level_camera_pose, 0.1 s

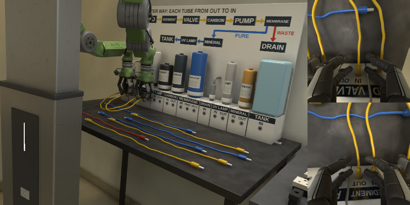R -31 290 1433, -1 100 6, -76 -5 65, 31, tips 19 -24 147, 18 23 147, -18 21 146, -18 -23 147. L -128 289 1518, 6 100 0, -71 4 70, 31, tips 19 24 146, 18 -23 146, -18 -23 146, -18 23 146. Base. Camera 351, 2 21 98, 100 -9 0
R492572608499600506424495565031t500500500i500500500m500500500r500500500 L468572629506600500429504570031t500500500i500500500m500500500r500500500 B500500500

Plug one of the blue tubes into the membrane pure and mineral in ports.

R491567607500600506425495566028t500501500m500503501 L467566629506600500428504569028t500499501m500501500r500499500
